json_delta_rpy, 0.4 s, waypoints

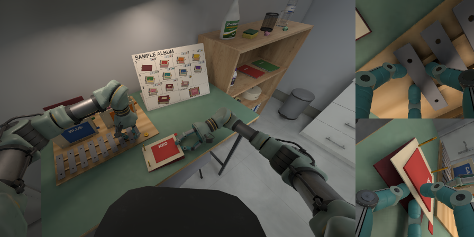R 452 18 26, -42 84 -33, 67 54 51, 17, tips 0 -16 147, 14 8 147, -14 8 147. L 494 244 25, 0 0 -100, -51 86 0, 29, tips 0 25 147, 17 -11 146, -19 -11 146. Base. Camera 107 5 560, 68 4 -73, 5 -100 0

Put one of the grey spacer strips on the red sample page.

{"right": {"position": {"x": 20.1, "y": -38.5, "z": 11.7}, "rotation": {"roll": 0.0, "pitch": 0.1, "yaw": 0.0}, "grip": 0.15, "thumb": {"thumb_x": 0.0, "thumb_y": -3.0, "thumb_z": 0.0}, "index": {"index_x": 2.0, "index_y": 1.0, "index_z": 0.0}, "middle": {"middle_x": -2.0, "middle_y": 2.0, "middle_z": 0.0}}, "left": {"position": {"x": -0.2, "y": -0.2, "z": 22.1}, "rotation": {"roll": 0.0, "pitch": 0.0, "yaw": -2.3}, "grip": 0.09, "thumb": {"thumb_x": 0.0, "thumb_y": -6.6, "thumb_z": -2.0}, "index": {"index_x": -4.0, "index_y": 6.4, "index_z": -2.7}, "middle": {"middle_x": 2.3, "middle_y": 3.5, "middle_z": -1.2}}, "base": {"forward": -0.1, "left": 0.0, "turn_left": 0.0}}
